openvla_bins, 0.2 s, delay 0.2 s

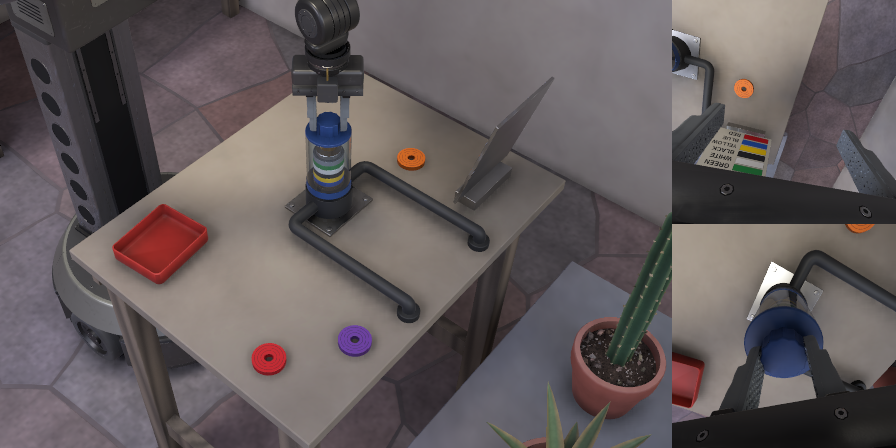R -13 -168 1395, 0 67 74, 100 1 -1, 39. L 146 -431 1460, 0 67 74, 62 -58 53, 110. Base. Camera 1119, 0 -67 -74

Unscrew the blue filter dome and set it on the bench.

128 127 128 127 91 89 1 128 128 128 128 128 128 255 128 128 128
